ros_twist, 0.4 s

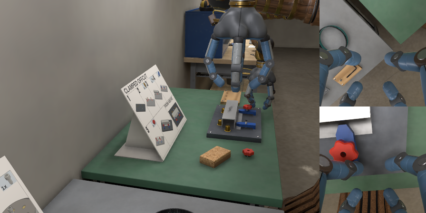R 365 -74 885, 0 0 -100, -76 -65 0, 55, tips 0 -34 176, 41 0 179, 0 41 179, -41 0 179. L 438 679 1185, 0 0 -100, 0 -100 0, 60, tips 0 40 179, 40 0 179, 0 -40 179, -39 0 179. Base. Camera 395 1502 1397, 27 -91 -33, -96 -28 -1

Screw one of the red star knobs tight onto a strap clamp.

right_twist: {linear: {x: 0.021, y: 0.072, z: 0.000}, angular: {x: 0.00, y: 0.00, z: 0.00}}
right_gripper: {position: 0.064}
right_thumb: {thumb_x: 0.000, thumb_y: -0.014, thumb_z: 0.005}
right_index: {index_x: 0.000, index_y: 0.000, index_z: 0.000}
right_middle: {middle_x: 0.000, middle_y: 0.000, middle_z: 0.000}
right_ring: {ring_x: 0.000, ring_y: 0.000, ring_z: 0.000}
left_twist: {linear: {x: 0.001, y: 0.002, z: -0.002}, angular: {x: 0.00, y: 0.00, z: 0.00}}
left_gripper: {position: 0.060}
left_thumb: {thumb_x: 0.000, thumb_y: 0.000, thumb_z: 0.000}
left_index: {index_x: 0.000, index_y: 0.000, index_z: 0.000}
left_middle: {middle_x: 0.000, middle_y: 0.000, middle_z: 0.000}
left_ring: {ring_x: 0.000, ring_y: 0.000, ring_z: 0.000}
cmd_vel: {linear: {x: -0.001, y: 0.000}, angular: {z: 0.000}}
